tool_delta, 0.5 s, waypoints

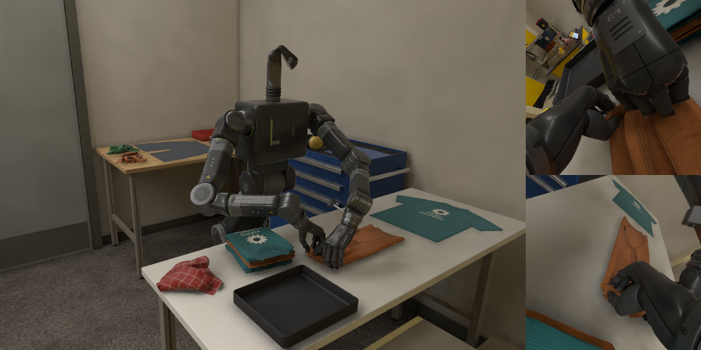R 178 665 1276, 1 100 0, 86 -1 50, 0, tips 17 45 119, 21 60 125, 4 60 124, -13 58 122, -27 60 109. L 248 667 1195, 0 100 0, 74 0 68, 1, tips 17 -45 120, 21 -61 125, 4 -61 124, -13 -58 122, -28 -60 109. Base. Camera 1482, 0 29 96, 100 -2 0

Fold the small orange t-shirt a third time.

R501503504501500500501t503521490i499481493m501491497r500497500l500496500 L500505502500500500499t502480490i499518493m501510497r500503500l500503500 B500500500
